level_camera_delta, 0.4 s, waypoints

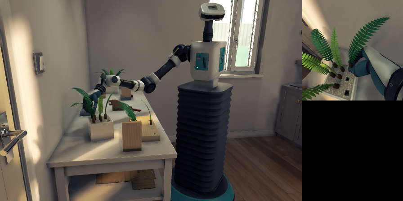R -338 362 1129, 24 74 -63, -95 4 -32, 7, tips 15 35 124, 24 58 125, 7 58 125, -10 43 56, -22 41 51. Base. Camera 1269, 0 26 97, 100 -1 0

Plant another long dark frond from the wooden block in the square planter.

R500506500500500500493t503515495i498492497m499494497r500499500l500500500 B500500500
